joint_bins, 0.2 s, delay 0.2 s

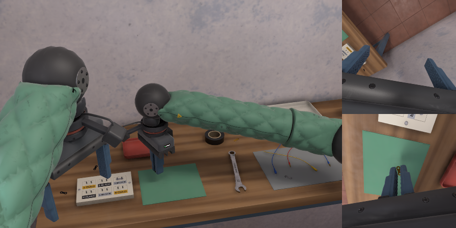R joints 68 41 -58 81 -109 103 -37, 914 -346 811, 0 0 -100, 94 -35 0, 8. L joints 87 22 -63 92 87 -116 69, 796 2 1059, 0 0 -100, 0 100 0, 110. Torso joints 518. Camera 368 308 1515, 51 -68 -53, -81 -58 -4

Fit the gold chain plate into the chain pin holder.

135 110 125 103 122 126 140 19 128 128 128 128 128 128 128 255 128
